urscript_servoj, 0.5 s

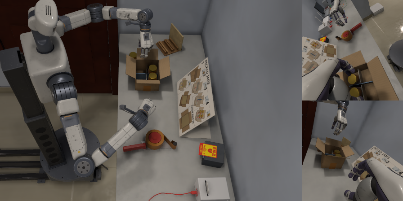R joints -8 54 15 121 91 -61 -16, 448 -284 222, 10 41 -91, 78 53 33, 31, tips 15 24 124, 24 70 126, 6 69 125, -10 41 66, -21 39 59. L joints 80 23 -66 73 97 -92 -47, 579 77 270, -4 21 -98, 14 97 21, 62, tips 15 -8 124, 23 -85 126, 7 -85 125, -10 -40 66, -21 -39 60. Torso joints 748. Base. Camera 53 -1085 1550, 28 51 -81, 92 -39 7
servoj([-0.1380, 0.9471, 0.2685, 2.1070, 1.5942, -1.0699, -0.2808]) # right
rq_move(174) # right
set_thumb([0.015, 0.024, 0.124]) # right
set_index([0.024, 0.070, 0.126]) # right
set_middle([0.006, 0.069, 0.125]) # right
set_ring([-0.010, 0.041, 0.066]) # right
set_little([-0.021, 0.039, 0.059]) # right
servoj([1.3947, 0.4069, -1.1596, 1.2728, 1.6870, -1.6073, -0.8240]) # left
rq_move(90) # left
set_thumb([0.015, -0.008, 0.124]) # left
set_index([0.023, -0.085, 0.126]) # left
set_middle([0.007, -0.085, 0.125]) # left
set_ring([-0.010, -0.040, 0.066]) # left
set_little([-0.021, -0.039, 0.060]) # left
set_torso([0.748])
set_base([0.000, 0.000, 0.0000])

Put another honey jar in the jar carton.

servoj([-0.1386, 0.9462, 0.2677, 2.1059, 1.5936, -1.0693, -0.2827]) # right
set_little([-0.021, 0.039, 0.060]) # right
servoj([1.4154, 0.4976, -1.2019, 1.4026, 1.6092, -1.5442, -0.4573]) # left
set_little([-0.022, -0.039, 0.059]) # left
set_base([0.000, 0.000, -0.0003])
